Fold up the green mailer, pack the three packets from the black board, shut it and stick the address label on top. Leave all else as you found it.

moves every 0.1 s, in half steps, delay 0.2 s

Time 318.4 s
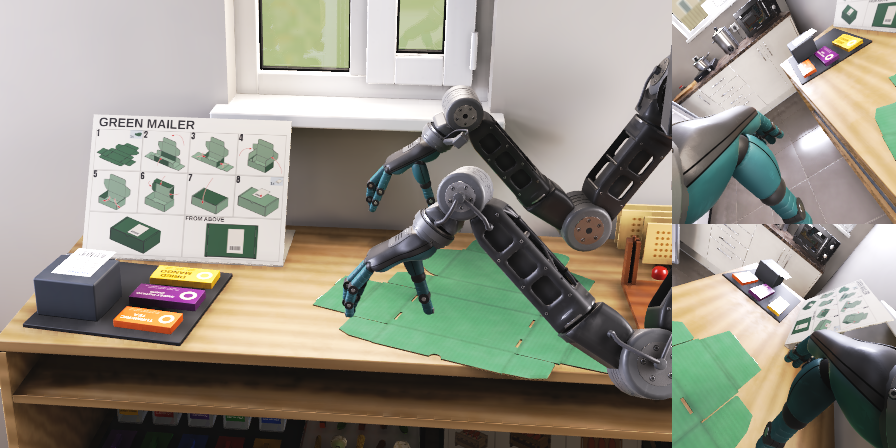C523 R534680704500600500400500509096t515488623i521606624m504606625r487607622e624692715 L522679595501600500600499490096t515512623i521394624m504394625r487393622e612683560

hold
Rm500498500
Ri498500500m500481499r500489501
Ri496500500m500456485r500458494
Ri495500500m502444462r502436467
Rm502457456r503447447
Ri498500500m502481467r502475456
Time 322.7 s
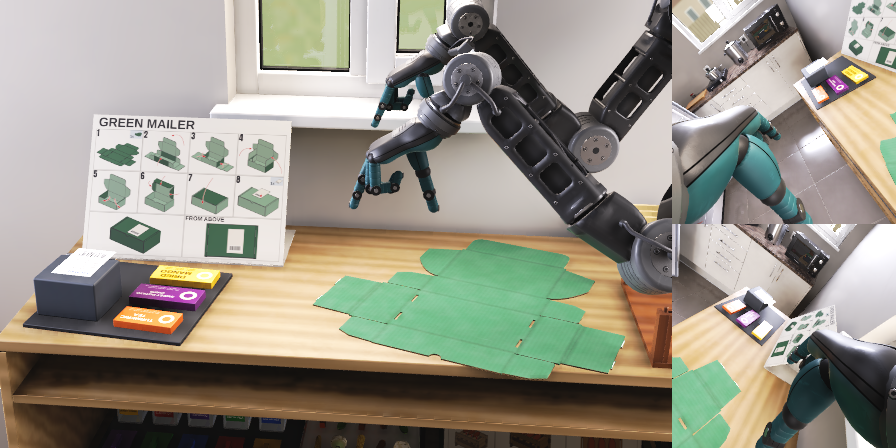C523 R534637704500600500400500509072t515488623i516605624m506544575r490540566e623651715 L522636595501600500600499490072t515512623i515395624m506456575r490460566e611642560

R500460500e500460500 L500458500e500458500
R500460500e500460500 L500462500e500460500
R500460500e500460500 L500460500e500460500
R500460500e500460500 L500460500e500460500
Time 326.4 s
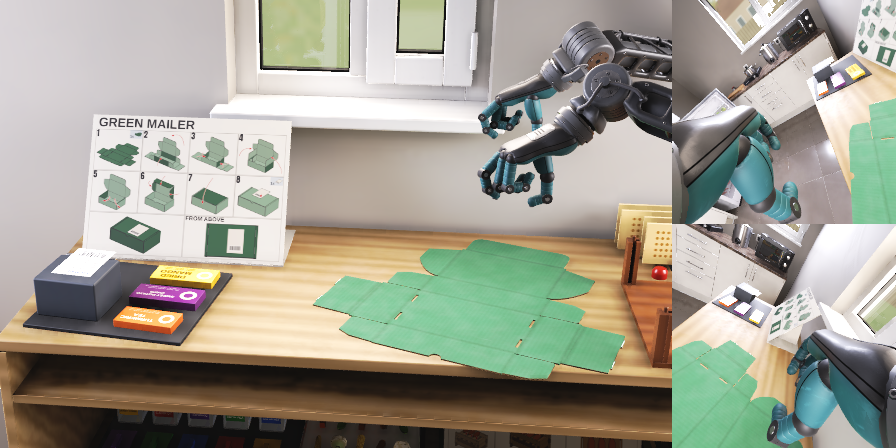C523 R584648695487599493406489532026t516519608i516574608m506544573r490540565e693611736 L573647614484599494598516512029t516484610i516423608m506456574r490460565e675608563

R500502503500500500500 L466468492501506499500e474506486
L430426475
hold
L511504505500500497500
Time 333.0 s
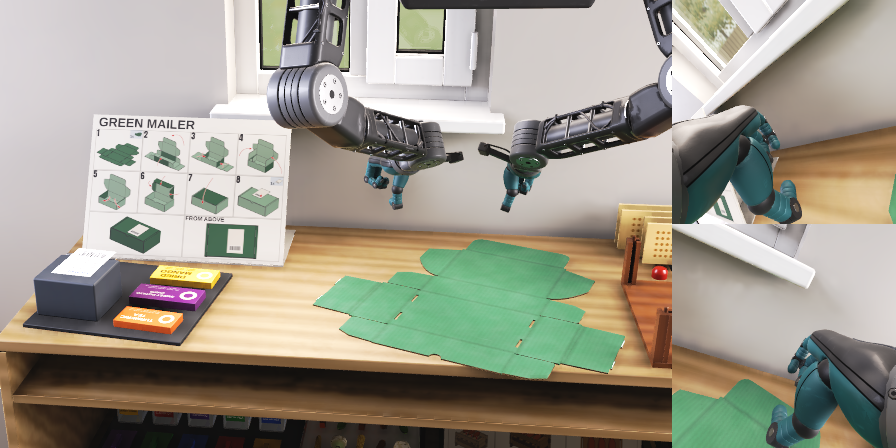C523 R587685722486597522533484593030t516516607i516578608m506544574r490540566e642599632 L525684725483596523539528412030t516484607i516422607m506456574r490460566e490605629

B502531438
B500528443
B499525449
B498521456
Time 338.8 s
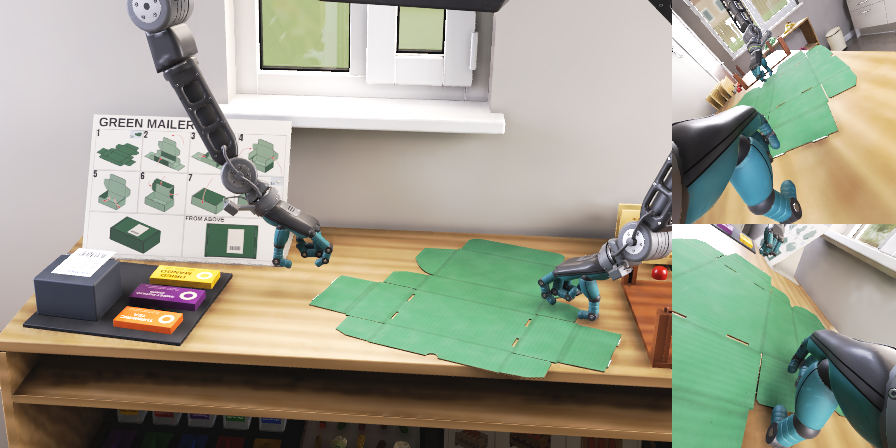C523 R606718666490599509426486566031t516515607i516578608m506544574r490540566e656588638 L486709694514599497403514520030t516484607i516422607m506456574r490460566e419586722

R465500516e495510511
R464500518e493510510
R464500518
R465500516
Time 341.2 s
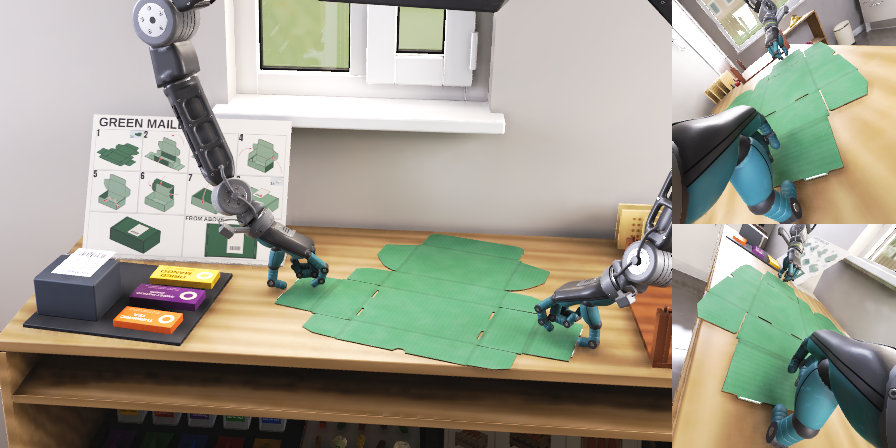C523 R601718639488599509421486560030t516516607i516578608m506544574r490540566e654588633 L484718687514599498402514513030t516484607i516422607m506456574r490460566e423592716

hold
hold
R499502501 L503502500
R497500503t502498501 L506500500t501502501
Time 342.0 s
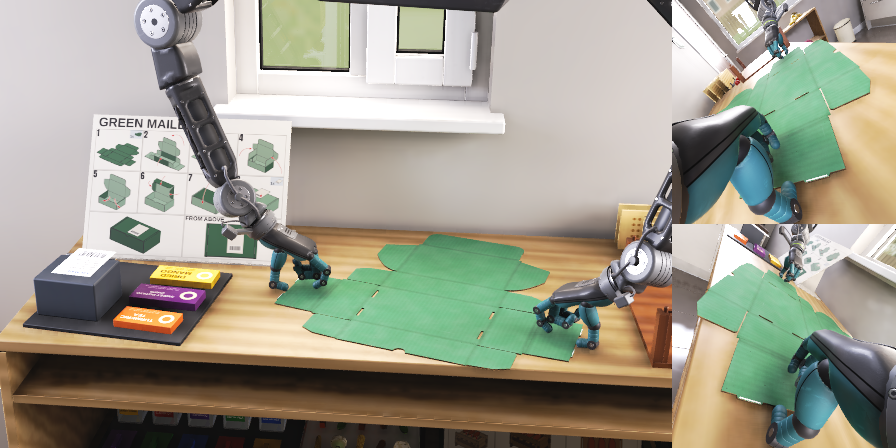C523 R600718639489599508421487560031t516515607i516578608m506544574r490540566e653589633 L485718686513599498402513513031t516485607i516422607m506456574r490460566e423593716

R480498509503502503500 L517498494500500497500
R482494508504502504500t502503499 L514494494500500494500t502497499
R485486507504502507500e498498493 L513484495500500492500
R486476506507502510500t503506498 L513476495497498489500t503495498
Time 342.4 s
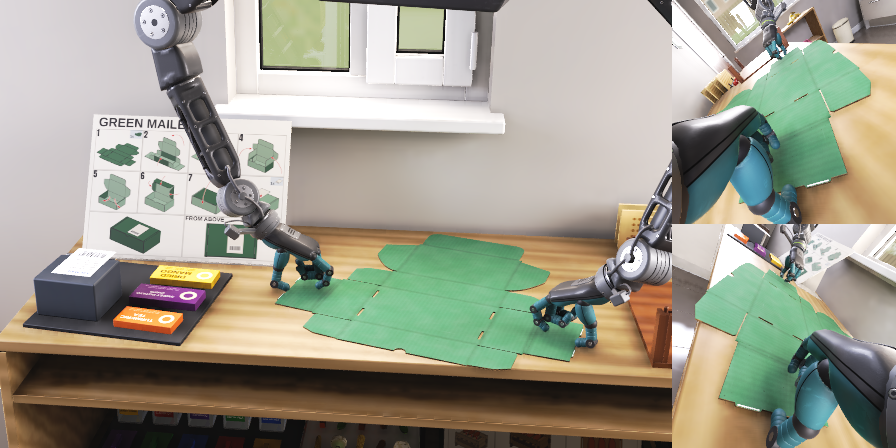C523 R599717639490599508421487560034t515512608i516578608m506544574r490540566e653589633 L486717686513599498402513514034t515488608i516422607m506456574r490460566e423593716

R483466506509502511500t502507497 L515464493497498486500t503494497
R479458508509502514500t502508496 L520456491498498484500t502493497
R473458511510502515500 L527458489497498483500t502492496
R466464515512502514500t502507496 L534462488497500483500
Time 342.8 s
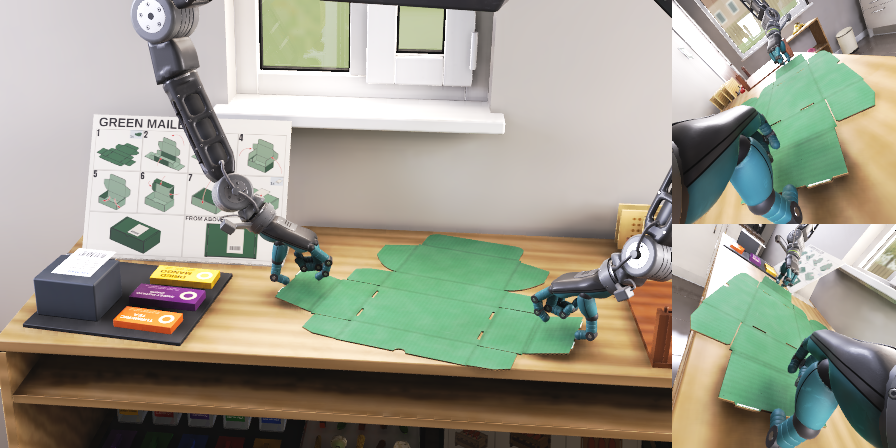C523 R599713640486598511422482559034t515512609i516578608m506544574r490540566e655586632 L486713686518598498403518514034t516488609i516422607m506456574r490460566e422591717

R461468518510502512500t502506497 L538464486497500483500t503493497
R461470518509502514500 L539470485497498483500e506504508
R469484515 L529486489e510510507
Lt502500499
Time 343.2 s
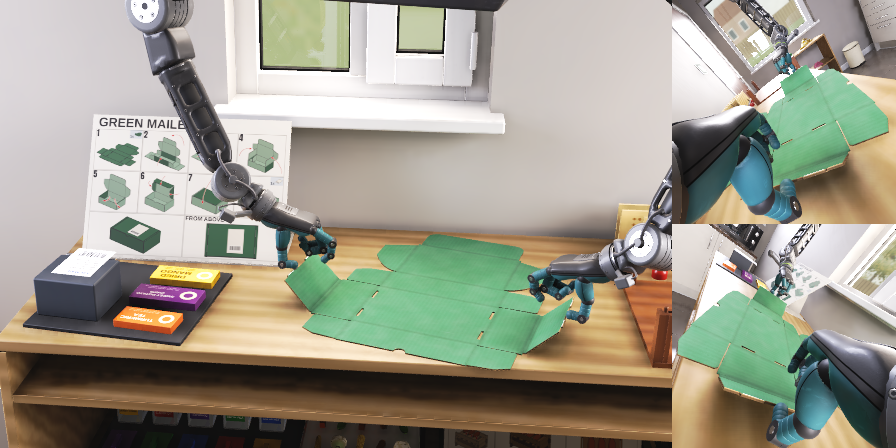C523 R595703641477596517424471558027t516519606i516578608m506544574r490540566e658582631 L490703684529596496405529514027t516481606i516422607m506456574r490460566e419587719

Rt501498500 L508504500t501502500
R492504506503500503500t501496501 Lt501504501
Rt501495502 L506504500500500497500t501505502
Rt501494502 Lt500506502
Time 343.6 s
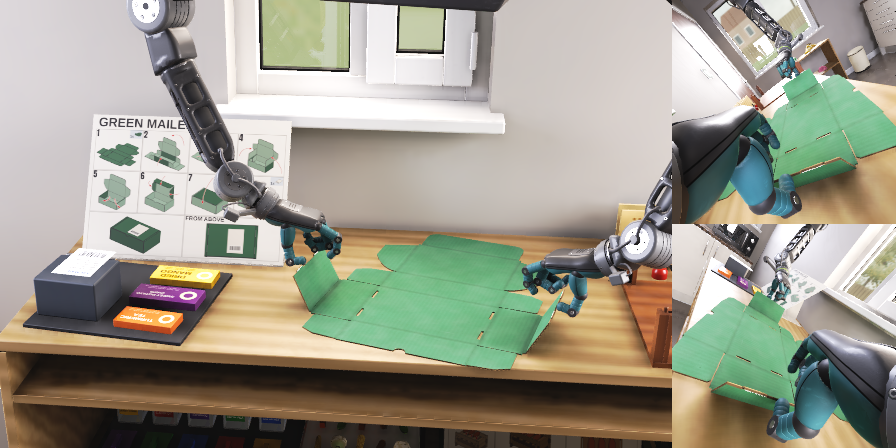C523 R593702642475595519425469558024t517522604i516578608m506544574r490540566e658582631 L492702683531595496406531513024t517478604i516422607m506456574r490460566e420587721

Rt501494501 Lt500506501
Rt501495501 Lt501505501
R492506506 Lt501504501
hold
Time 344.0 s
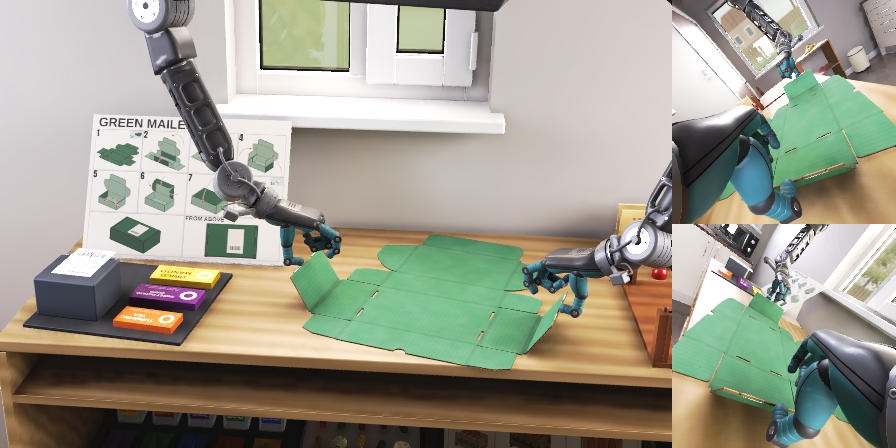C523 R593701642475595519425468557029t516517606i516578608m506544574r490540566e658581631 L492701683531595496406532513029t516483606i516422607m506456574r490460566e420587721

hold
hold
Lt502499499
hold
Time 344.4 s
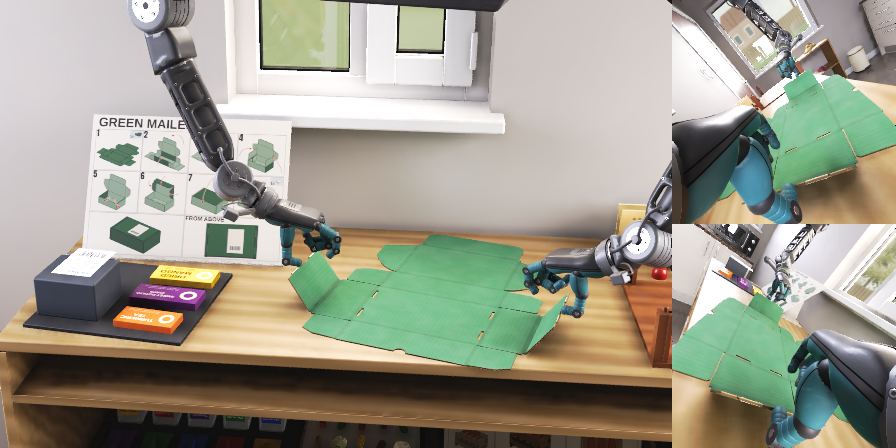C523 R593701642475595519424469557031t516514607i516578608m506544574r490540566e659581631 L492702683531595496406531513033t516487607i516422607m506456574r490460566e420587721

R503492494501506501500t502500500 L496492504499496499500t502498499
R518474481499510499500t502501499 L482474513500492503500
R491472466499528499500t500501500 L514468505502474504500t500499499
R434480465501552501500 L582474489500452503500t499500500
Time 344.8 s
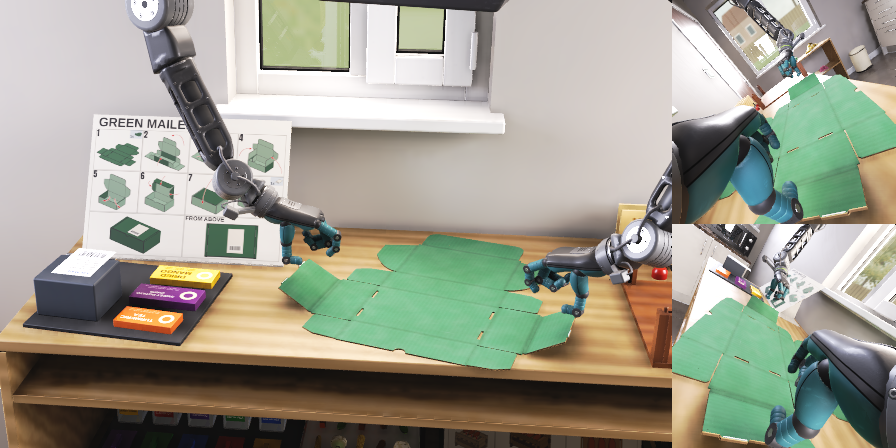C523 R594700641476595519426469559031t517514607i516578608m506544574r490540566e659581631 L491700684531595496406531511031t517485607i516422607m506456574r490460566e419586721

R396490456501564501500t499501500 L622482473499440504500
R389494460501568499500 L631486476499436504500t499500500
R387504467497570497500 L633496485497438511500
R383516475491568497500 L636510494492444520500
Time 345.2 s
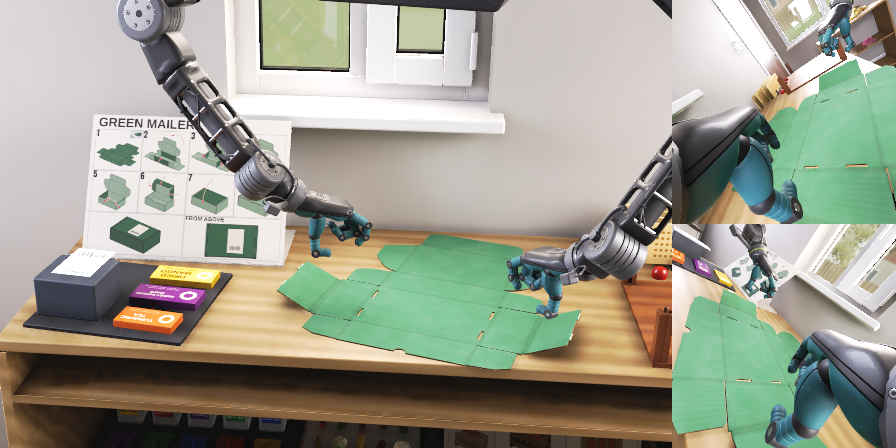C523 R580696634484595527453469583030t517516607i516578608m506544574r490540566e652583621 L509695682527596506407527477030t517484607i516422607m506456574r490460566e417588707

R382530485487566499500 L636522502486450523500e607570408
R381540494484566499500 L633528508484456526500e626568429
R384546500483566500500 L594520506486470520500e598544455
R387546500483564500500 L538506500
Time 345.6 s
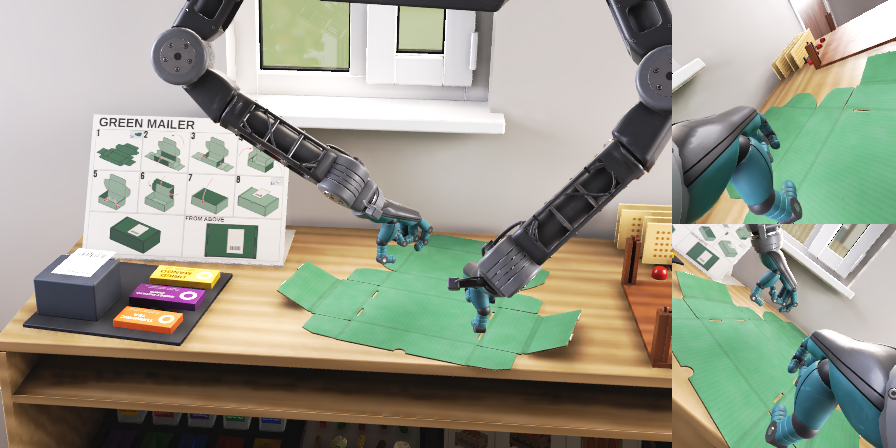C523 R555701629498597524500476597030t516516607i516578608m506544574r490540566e623595608 L537699681510599506421511440030t516484607i516422607m506456574r490460566e434603684

R412532499486546500500 L500502503500498503500
R458514501493520502500
hold
R506502500499500499500
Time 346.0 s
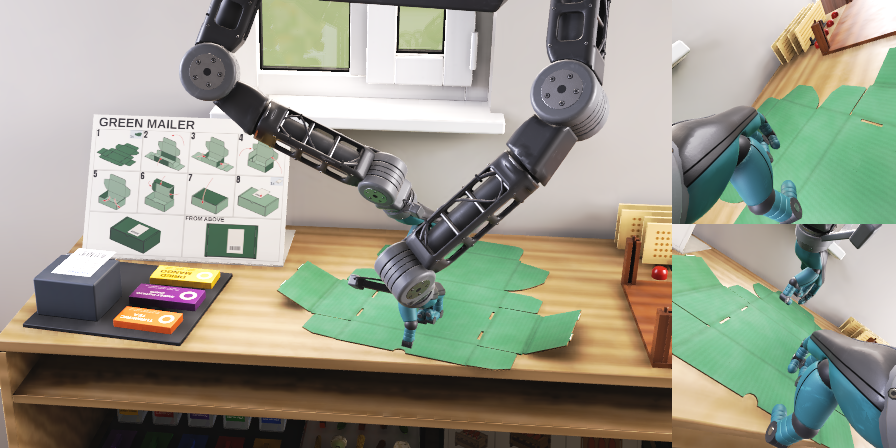C523 R535708629505599514537485592030t516516607i516578608m506544574r490540566e588601609 L544700681502600502426503433030t516484607i516422607m506456574r490460566e447608678

hold
hold
L501500499
hold
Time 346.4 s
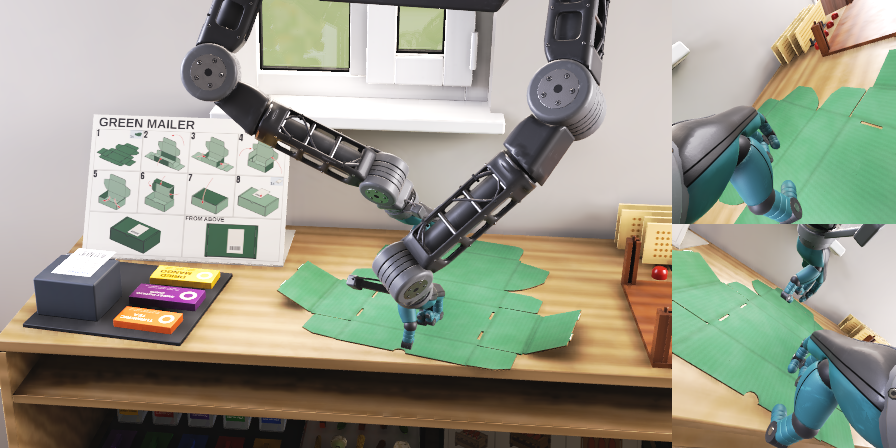C523 R535709628506599513538486591030t516516607i516578608m506544574r490540566e586601610 L545700681502600502426503433030t516484607i516422607m506456574r490460566e447608678

R501500501
hold
hold
hold
Li500500501
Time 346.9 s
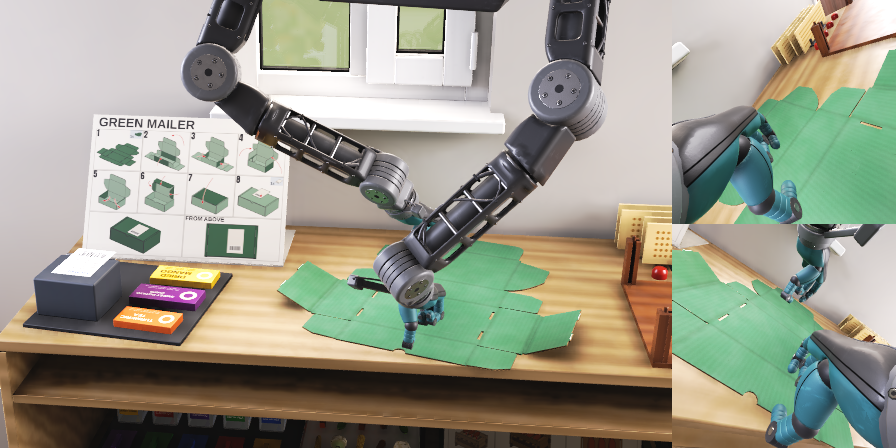C523 R535709628506599513538486591030t516516607i516578608m506544574r490540566e586601610 L545700681502600502426503433030t516484607i516422607m506456574r490460566e447608678

Lt501502505i500496507m500500505
Lt502509513i502487515m499495524
Lt499519516i505478515m499471544
Lt499524511i507478509m500447544
Lt498519504i503487503m501449526
Lt500509500i503498501m501463507
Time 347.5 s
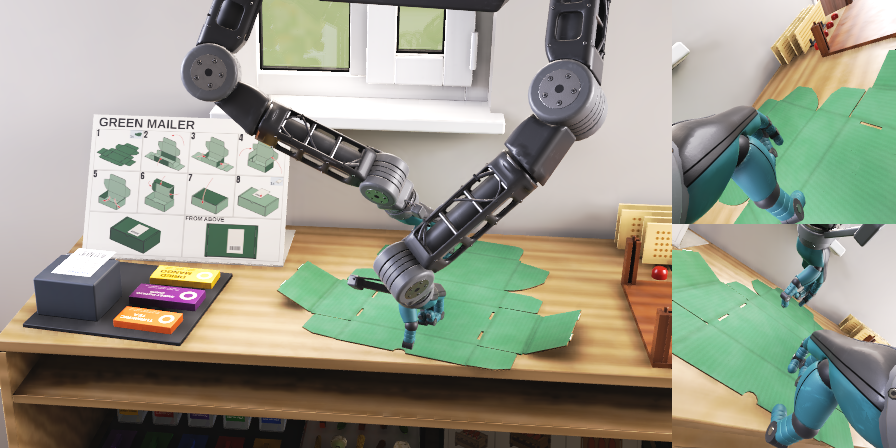C523 R535709628506599513538486591030t516516607i516578608m506544574r490540566e586601610 L545700681502600502426503433059t517497622i519403623m505443609r490460566e447608678

Lt499504499i502499500m501482500
hold
Lm500497500
Lt500501500
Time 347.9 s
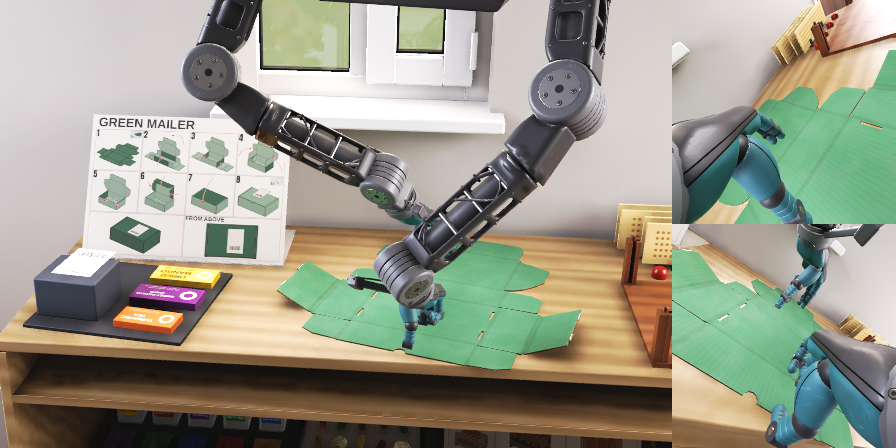C523 R535709628506599513538486591030t516516607i516578608m506544574r490540566e586601610 L545700681502600502426503433096t516511623i523396625m506397625r490460566e447608678

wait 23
R500504500 L500504500
R502526504 L501524499
R503548508 L503546500
R503544508 L503556500
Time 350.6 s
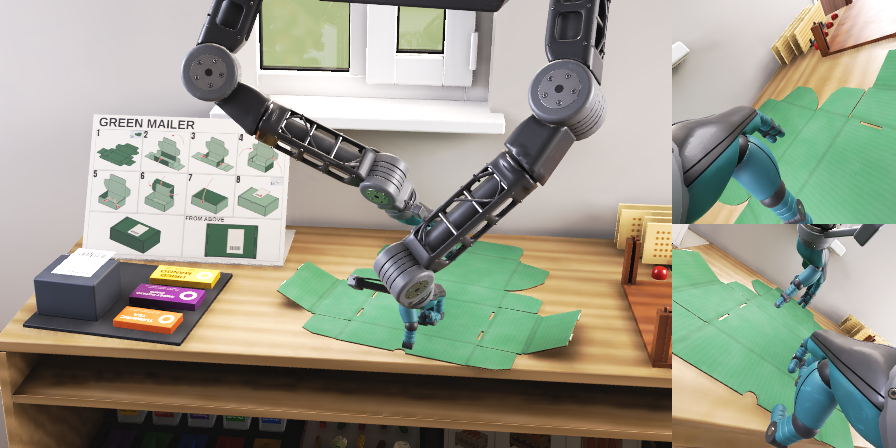C523 R535709628506599513538486591030t516516607i516578608m506544574r490540566e586601610 L545701681502600502426503433096t515512623i524394624m506394625r490460566e447608678

R500528503 L501554499
R500512497 L501540496
Rt500499500 L500524500
L499518501
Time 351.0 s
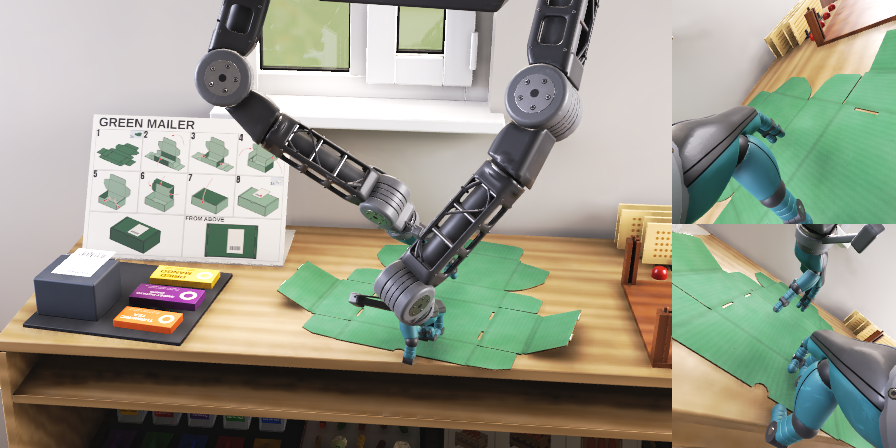C523 R536717630506599513538486591030t516516607i516578608m506544574r490540566e578604617 L546710681502600502426503433096t515512623i524394624m506394625r490460566e454611678

Rt501497501 L499518501
R503504500
L493516499t502496502
Rt502497501 Lm501499501
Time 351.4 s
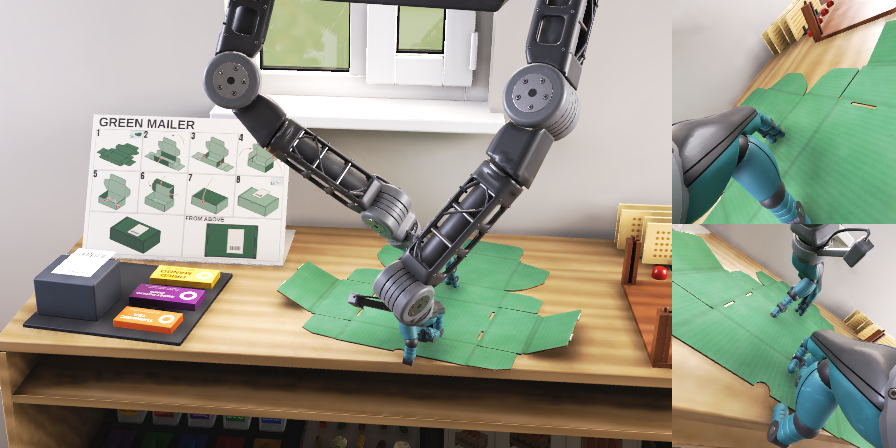C523 R536718629505599512538487591028t515518606i516578608m506544574r490540566e578604617 L547715681503600502426503432096t514515622i524394624m506394625r490460566e456612678

Rt502496501 Lt502495502
Lt503494502
R504502501 L492520500m502498501
R504498504t502495500 L492524500t504494502
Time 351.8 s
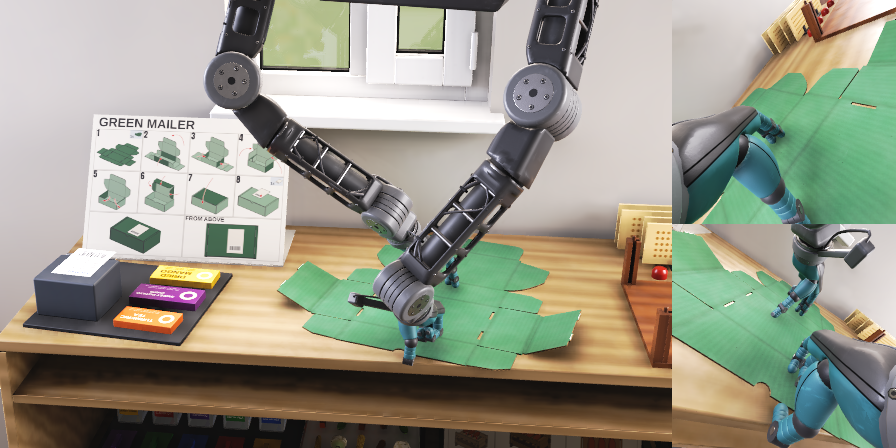C523 R535718629505599512538487592028t515518607i516578608m506544574r490540566e579604617 L547715681503600502426503432096t513515622i524394624m505394625r490460566e456612678

R507498510 Lt504493503
R509500514 Lt504492503
R508500518 Lt505491503m502498502
R509500517t501500499 Lt505491503
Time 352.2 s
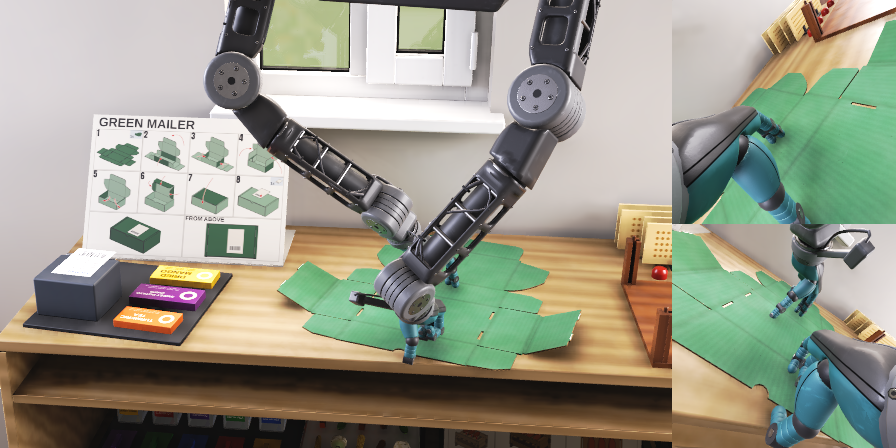C523 R536717630505599512538487592031t516515607i516578608m506544574r490540566e580604616 L547715681503600502426503432096t513516622i524394624m506394625r490460566e456612678

R507498513t500500499 Lt505491503
R506494511504500498500t500502499 Lm503499501
R506488511 L494526503t506491503
R506482511504500498500t499504498
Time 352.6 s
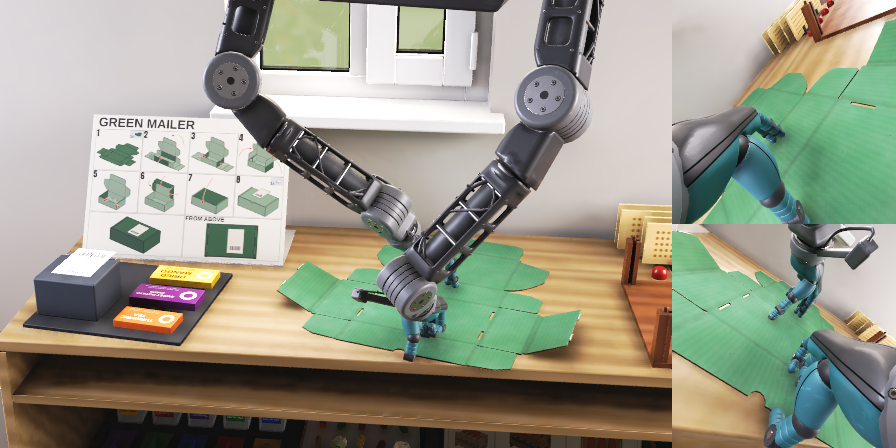C523 R537717632505599512538487592034t517512608i516578608m506544574r490540566e583604615 L546715680502600502426503432096t514514622i524394624m506393625r490460566e456612678

R507476513506500497500t499505498 Lt506490503
R507468515507500498500t498506497
R510462524508500497500t498506497 L496526502t506490503
R515460531508500497500t498507496 L496526502t507490503
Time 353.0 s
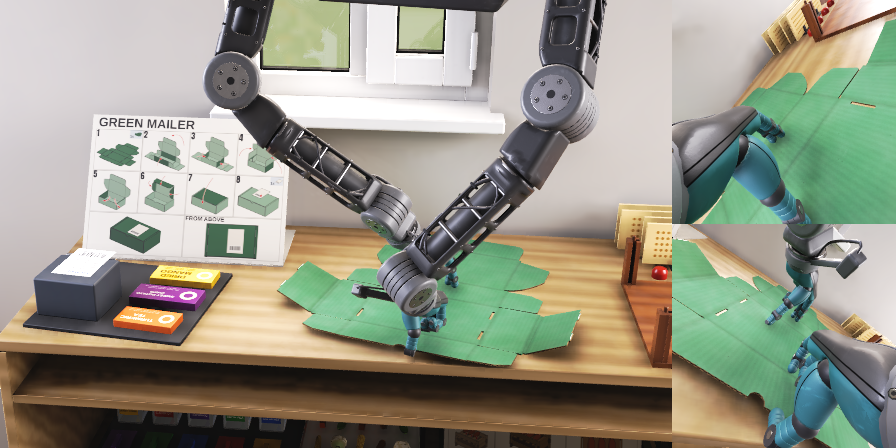C523 R537714633506599514538485591034t517512608i516578608m506544574r490540566e585603613 L546715681502600502427503432096t514514622i524394624m506393625r490460566e456612678

R513462527508500497500t500501499 Lm503500501
R512464520507500496500t500498501 Lt506488504
R506478514
R506492503
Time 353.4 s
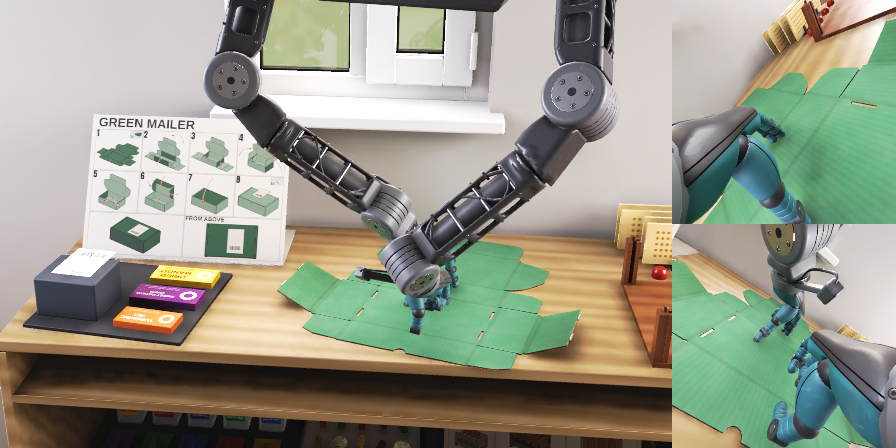C523 R539706638508598520537479590027t516519606i516578608m506544574r490540566e592601609 L546715681502600502426503432096t514514622i524394624m506394625r490460566e456612678

Lt507487504
hold
hold
Lt506487504
R495508482497500503500 Lm502500502
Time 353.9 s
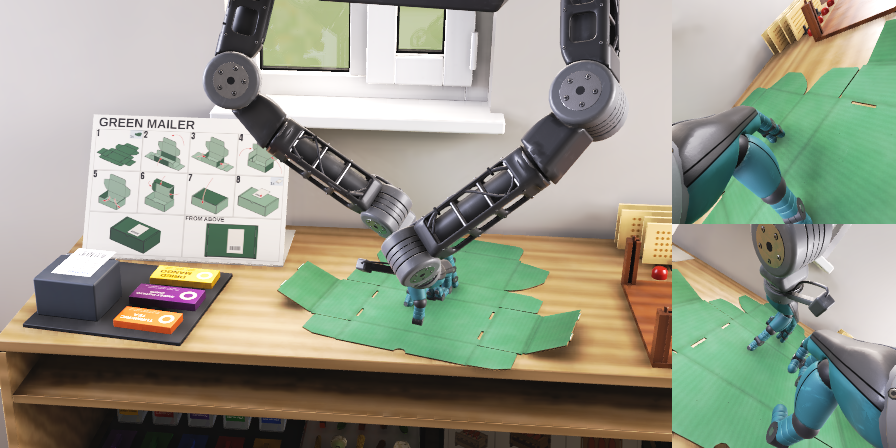C523 R540703640509597521537477590030t516516607i516578608m506544574r490540566e594601608 L546715681502600502426503432096t515514622i524394624m507393625r490460566e456612678

R482526452490500504500 Lt507486504
R479546444487500505500
R486564462490500504500
R497564483493500502500
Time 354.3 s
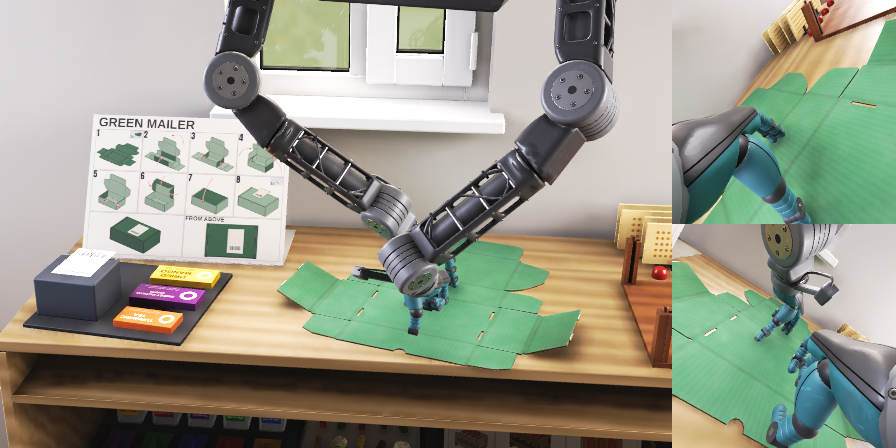C523 R537707633507598517537482591030t516516607i516578608m506544574r490540566e591601609 L546715681502600502426503432096t515513623i524394624m506393625r490460566e456612678

R501542496
R503520497
Lt506486504m502501501
hold
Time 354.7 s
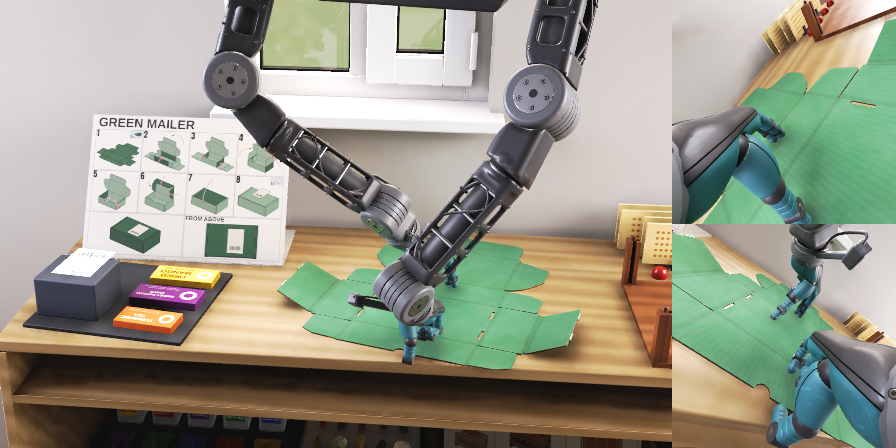C523 R535717630506599514538485592029t515517607i516578608m506544574r490540566e579604617 L546715681502600502426503432096t515513623i524394624m507393626r490460566e456612678

Rt501498501
Lm502501501
Rt502497501
R509502503 Lt507485504
R510502507 Lm502502501
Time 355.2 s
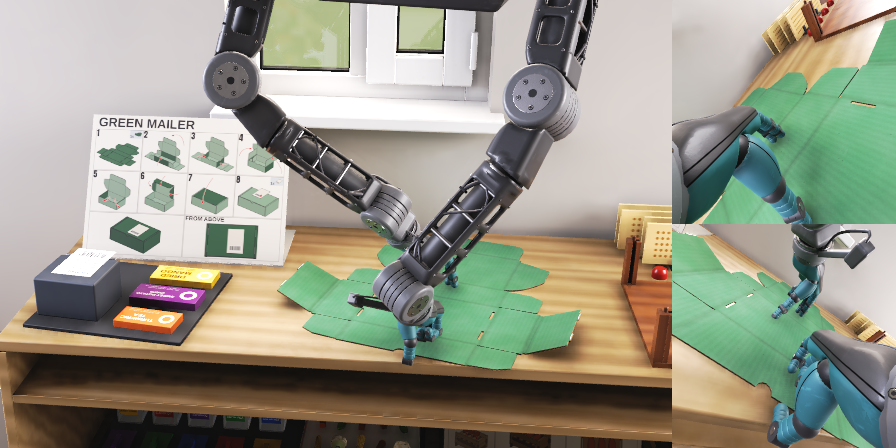C523 R535718630505599513538486592028t515518607i516578608m506544574r490540566e579604617 L546715681502600502426503432096t515513623i524394624m506393625r490460566e456612678

R510502512t502497500
R513502518
R515502522 Lm502502502
R512502517
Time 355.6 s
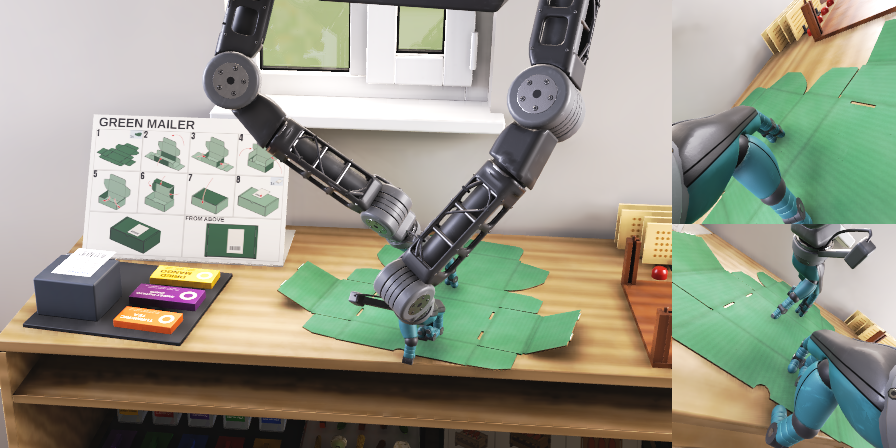C523 R536717630505599512537487592031t516515607i516578608m506544574r490540566e581604616 L546715681502600502426503432096t515513623i524394624m506393625r490460566e456612678

Rt499501499 Lm502503502
Rt499502499
R509504511t499503499
hold
R510502512t499503499 Lm502504502
R510498512t498504499
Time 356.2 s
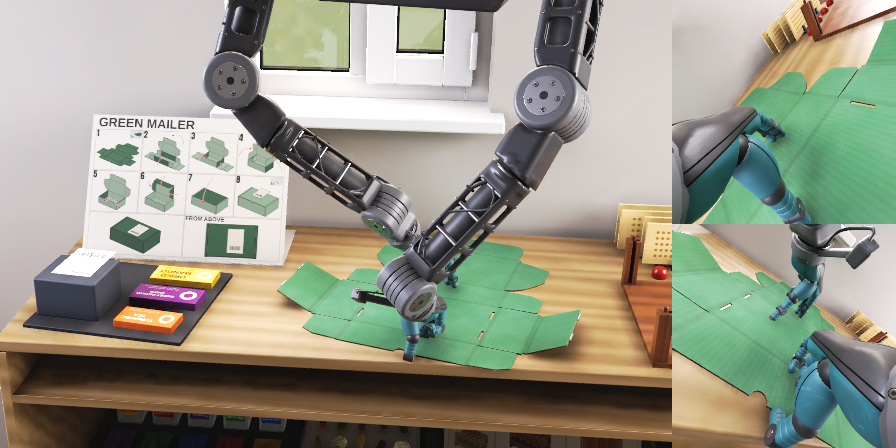C523 R537717632505599512537487592033t517513608i516578608m506544574r490540566e583604616 L546715680502600502426503432096t515512623i524394624m506392625r490460566e456612678

R510492512504502498500t498504498
R510486512t498505498 Lt508486503m502505502
R510480515506500497500t497506497
R510474518507500496500
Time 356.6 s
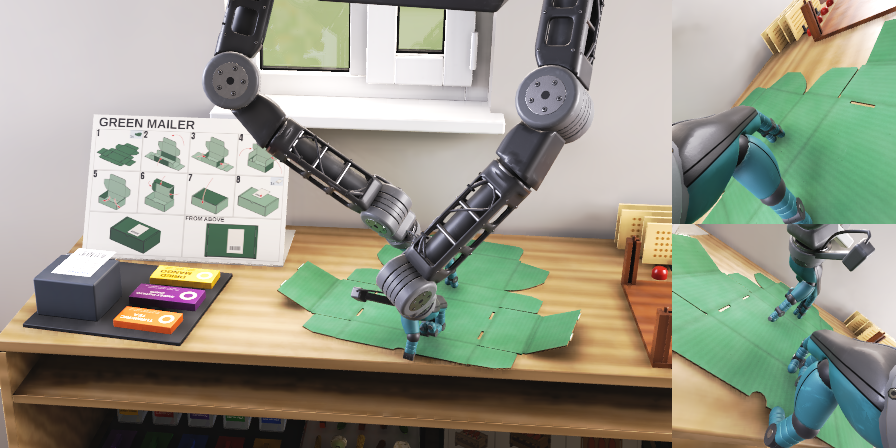C523 R537716632505599512538487592033t517513608i516578608m506544574r490540566e583604615 L546715680502600502426503432096t515512623i524394624m506392625r490460566e456612678

R510466521508500497500t498506496
R510462512506500497500t501499500 Lm503505502
R510460515506500497500t501497501 Lt506485504m502505502
R510462524508500497500
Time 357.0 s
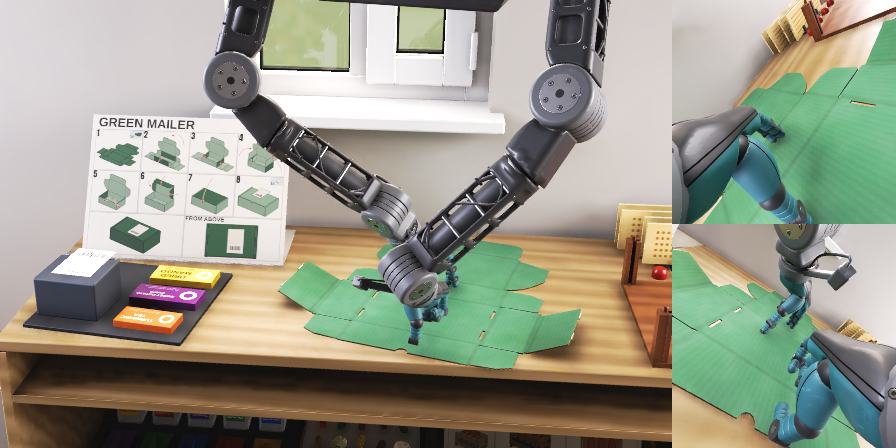C523 R538710636507598517538482591026t515520605i516578608m506544574r490540566e588603612 L546715681502600502426503433096t516513622i524394624m506393625r490460566e456612678

R510472518 Lt506484504
R507488507
R504498501501500499500 Lt506484504
hold
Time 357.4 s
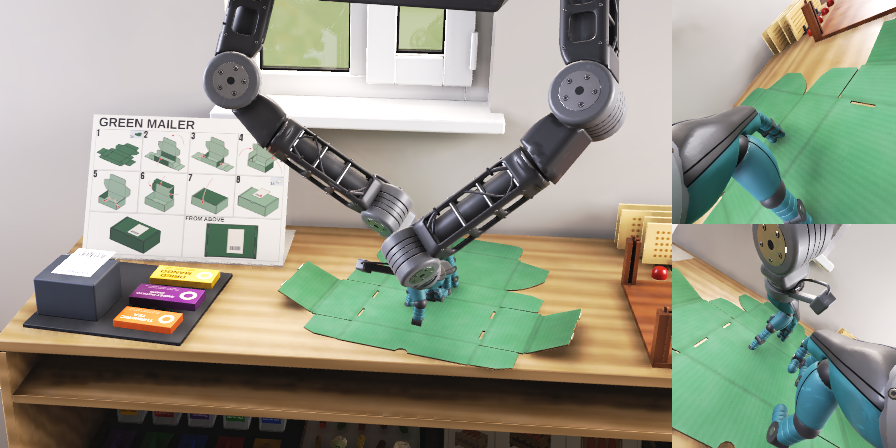C523 R540703640509597521538478590029t515517607i516578608m506544574r490540566e594601609 L546715681502600502426503432096t516513623i524394624m506393625r490460566e456612678

R501500499 Lt505484504m502506502
R498504490500492500500
R494510478496478502500 Lt505483504
R492514470493468502500
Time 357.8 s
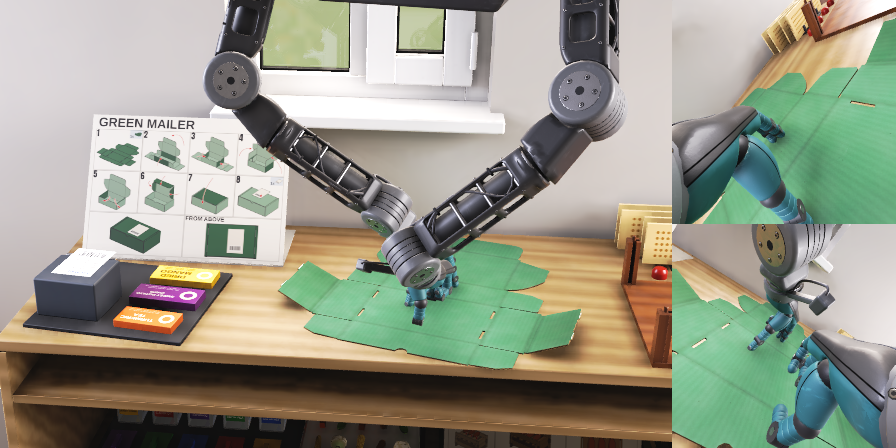C523 R540703640509597521537477590029t515517607i516578608m506544574r490540566e594601609 L546715681502600502426503432096t516513623i524394624m506393625r490460566e456612678

R491514469493466502500
R489516471493466502500
R491516469493464502500 Lt505483504
R494528475494470500500
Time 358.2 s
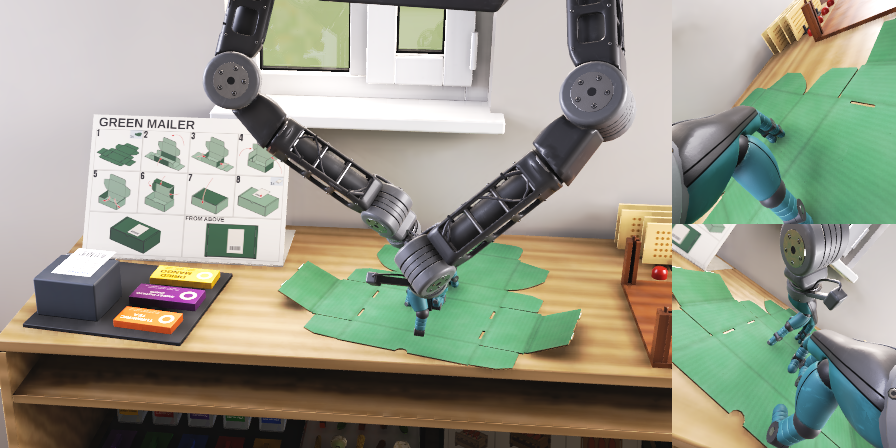C523 R537706634503598519515481597029t515517607i516578608m506544574r490540566e597601609 L546715681502600502426503432096t516513623i524394624m506393625r490460566e456612678

R497550486496480502500 Lt504484504
R498554496497488500500 Lm503507502
R501538499 Lt504485504
R501518499 Lt504485504
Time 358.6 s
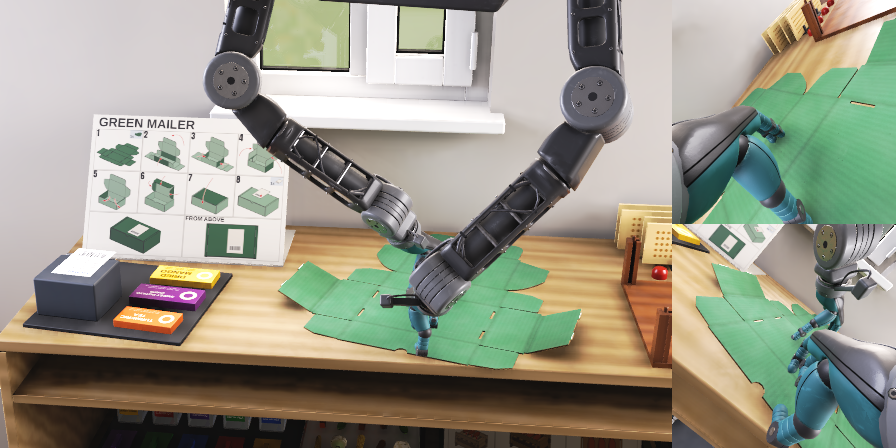C523 R535714630499599516496484599029t515517607i516578608m506544574r490540566e598603612 L546715681502600502426503432096t515513623i524394624m506393625r490460566e456612678

R503506503499500501500 Lt504486504
R506502506t501499500
R509502511
R510502515
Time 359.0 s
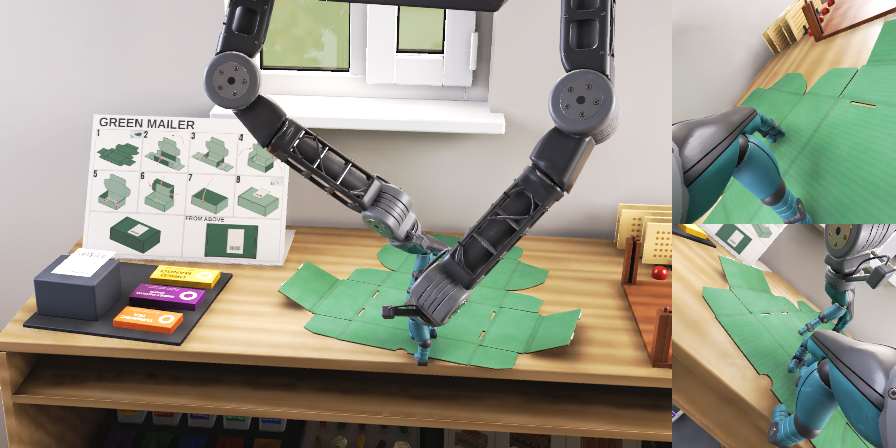C523 R535717630499599514495486599029t515517607i516578608m506544574r490540566e595605615 L546715681502600502427503432096t515513623i524394624m506393625r490460566e456612678

R509502517
R509502517
R512502520
R510502521
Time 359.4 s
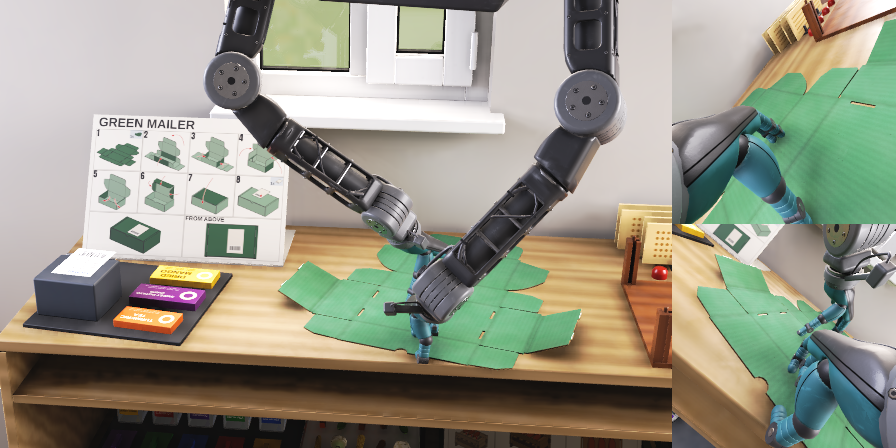C523 R536717631499599514495486599031t517515607i516578608m506544574r490540566e597605615 L546715681502600502427503432096t515513623i524394624m506393625r490460566e457612678

Rt498503499
Rt497504499 Lm503508502
Rt497505499
Rt496505499 Lt505487504
Rt496506498
R508500518t495506498
R508498518504500498500t495507498 Lt505488503
R508496518t494507497 Lm504509502
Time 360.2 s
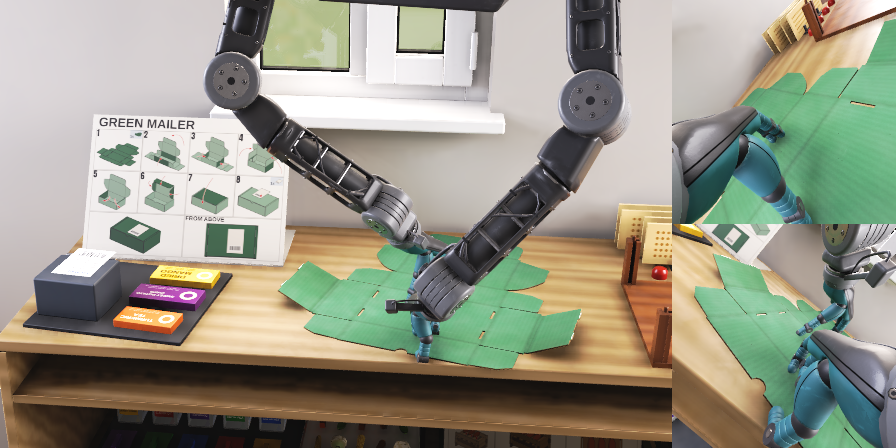C523 R536717632499599513495487599033t518513608i516578608m506544574r490540566e598605615 L546715681502600502427503432096t515513623i524394624m506393625r490460566e457612678

R508492518506502500500t494508496
R509488520507502498500
R510488521t494508495
R509494522504500498500t494508495
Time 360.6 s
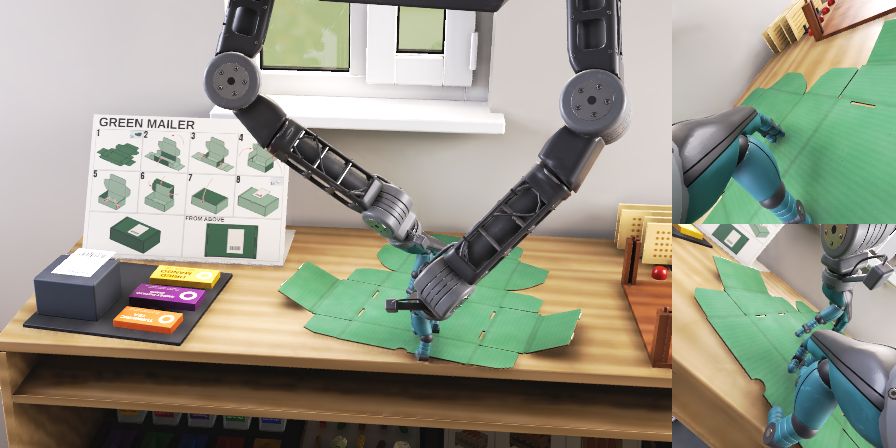C523 R536716632498599514495486599032t518514609i516578608m506544574r490540566e599605614 L546715681502600502427503432096t515513622i524394624m506393625r490460566e457612678

Rt493508495 Lt505487504
Rt493508495
R510502524 Lt505486504
Rt494507494 Lm503510502
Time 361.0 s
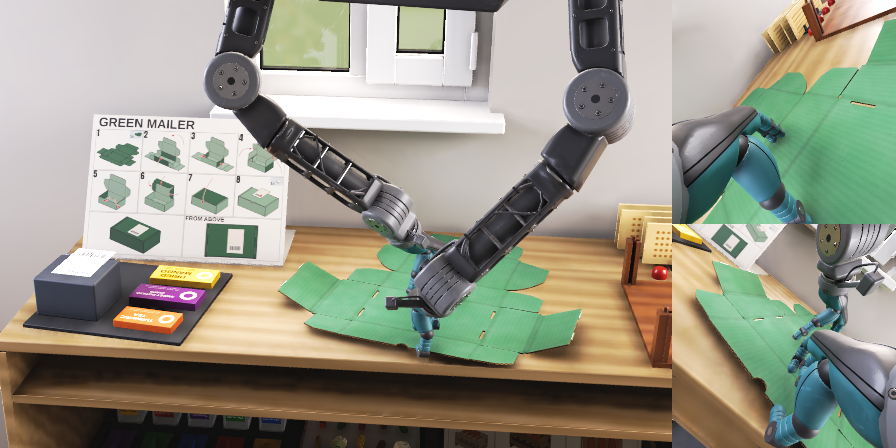C523 R536714632499599516495484599031t517515608i516578608m506544574r490540566e600604614 L546715681502600502427503432096t515513622i524394624m506393625r490460566e457612678

Rt502497501
R500492494t505494503
R501482501503500500500t505493503
R504472504506500500500
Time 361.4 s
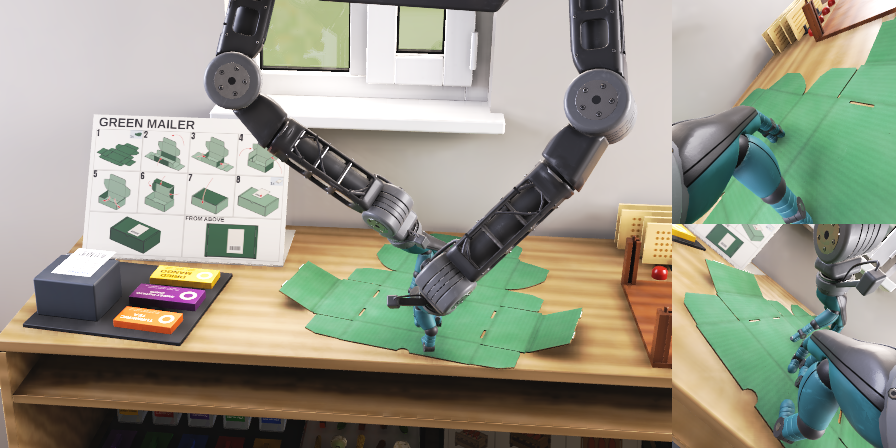C523 R538715635499599517495483598023t511523604i516578608m506544574r490540566e600605614 L547715681502600502427503432096t515513623i524394624m507394625r490460566e457612678

R507466507507500501500 Lm501508502
R507464513508500500500 Lt505487503
R509464517508500500500
R506472514507500501500
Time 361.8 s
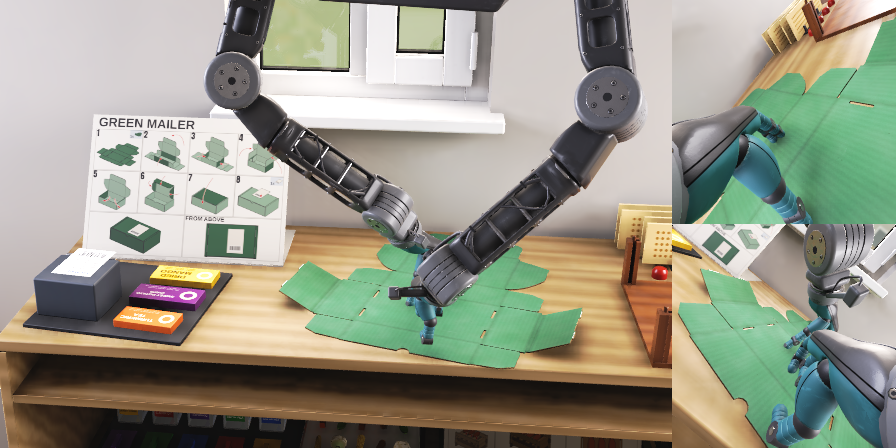C523 R538710636499598520495480598029t516517607i516578608m506544574r490540566e604603612 L547715681502600502427503432096t515513623i524394624m507394625r490460566e457612678

R506488506
hold
hold
Lm501508502
